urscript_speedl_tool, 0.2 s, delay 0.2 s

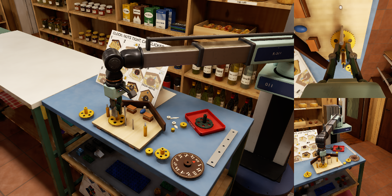R -122 552 780, 0 100 0, -61 0 -79, 14. Base. Camera 621, 0 53 85, 100 0 0

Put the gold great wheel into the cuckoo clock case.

speedl(in_tool([0.000, 0.000, 0.002, 0.00, 0.00, 0.00]), a=5)
rq_move(232)
set_base([0.000, 0.000, 0.00])
